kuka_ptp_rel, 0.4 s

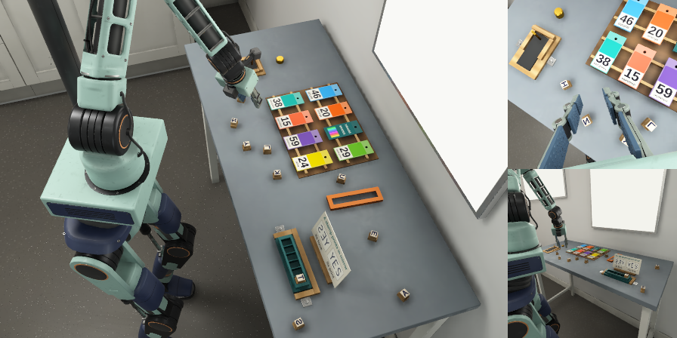R joints -88 38 -38 131 -70 -26 67, 282 396 99, 16 38 -91, 93 -37 1, 42. Torso joints 433. Base. Camera 448 -629 1199, -9 57 -82, 99 14 0

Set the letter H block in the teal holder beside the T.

PTP_REL {A1 -1.61, A2 5.15, A3 3.40, A4 -7.34, A5 -3.53, A6 -2.30, A7 0.17}
